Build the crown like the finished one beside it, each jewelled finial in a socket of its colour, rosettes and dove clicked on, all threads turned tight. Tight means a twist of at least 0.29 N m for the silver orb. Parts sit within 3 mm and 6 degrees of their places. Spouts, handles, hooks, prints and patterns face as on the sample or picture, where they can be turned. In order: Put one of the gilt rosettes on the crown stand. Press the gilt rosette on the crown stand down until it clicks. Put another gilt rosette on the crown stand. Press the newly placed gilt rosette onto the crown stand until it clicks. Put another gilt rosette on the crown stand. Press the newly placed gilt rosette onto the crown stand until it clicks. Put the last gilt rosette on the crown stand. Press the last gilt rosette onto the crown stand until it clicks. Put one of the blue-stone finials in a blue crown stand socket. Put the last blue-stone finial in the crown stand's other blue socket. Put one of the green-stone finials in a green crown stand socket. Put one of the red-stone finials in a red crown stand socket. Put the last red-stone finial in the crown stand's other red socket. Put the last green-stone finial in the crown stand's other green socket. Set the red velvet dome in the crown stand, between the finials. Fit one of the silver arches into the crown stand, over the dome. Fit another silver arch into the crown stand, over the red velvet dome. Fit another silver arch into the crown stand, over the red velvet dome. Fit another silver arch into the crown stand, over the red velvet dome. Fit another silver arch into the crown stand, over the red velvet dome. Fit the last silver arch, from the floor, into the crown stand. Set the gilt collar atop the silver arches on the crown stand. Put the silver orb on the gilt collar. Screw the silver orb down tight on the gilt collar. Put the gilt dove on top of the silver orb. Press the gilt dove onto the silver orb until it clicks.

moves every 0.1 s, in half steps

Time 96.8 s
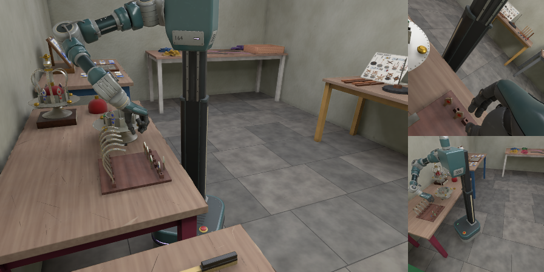C524 R438610500500600503573498568015t515532624i524562626m507562626r490541566l479539559e373528530

R573544418496538501500
R568544422496532501500e553532450
R563542429496526501500e552528454
R551536444496518501500
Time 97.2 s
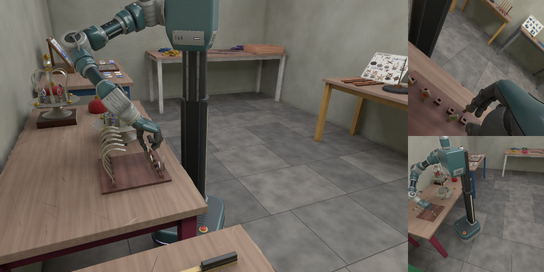C524 R454619482500600501589499546015t515532624i524562626m507562626r490541566l479539559e384535518

R537530458498512500500
R524520473498506500500
R514512486498504500500
R509506493
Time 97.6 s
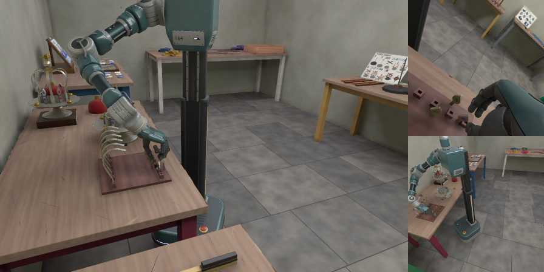C524 R461624473500600500592499538015t515532624i524562626m507562626r490541566l479539559e391539514

R504502499
hold
hold
R505508505498496502500
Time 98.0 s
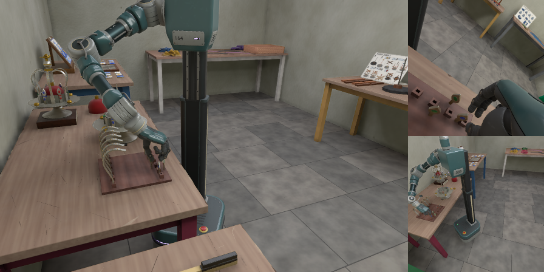C524 R461625472500600500592500538015t515532624i524562626m507562626r490541566l479539559e391539514

R511518509498494502500
R513528512498494502500
R509532509498494502500
R505532507
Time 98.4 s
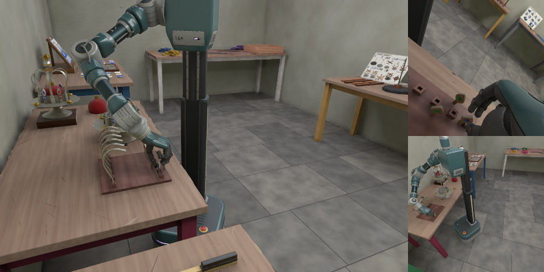C524 R463631474499600498591501542015t515532624i524562626m507562626r490541566l479539559e394542513

R503528504
R502520502
R502510502
R502504500
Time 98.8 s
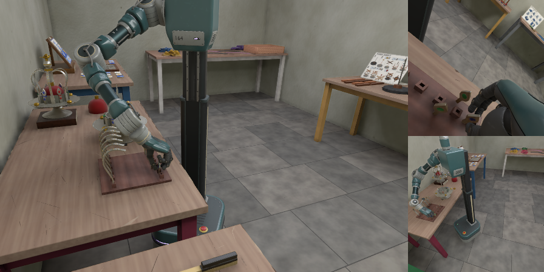C524 R463635474499600498591501542015t515532624i524562626m507562626r490541566l479539559e396544513

R502500500
hold
hold
Rt500505500i500494500m500494500
hold
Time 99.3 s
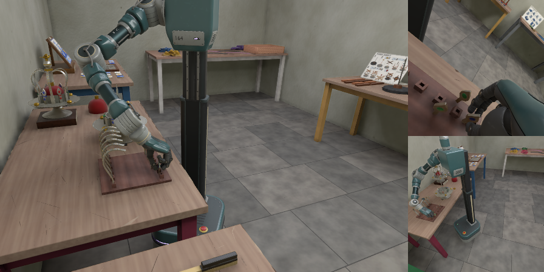C524 R463635474499600498591501542010t515534625i524559626m507559626r490541566l479539559e396544513

Rt500505500i500494500m500494500
Rt500505500i500494500m500494500
Rt500505500i500494500m500494500
Rt500503499i499497499m499498499
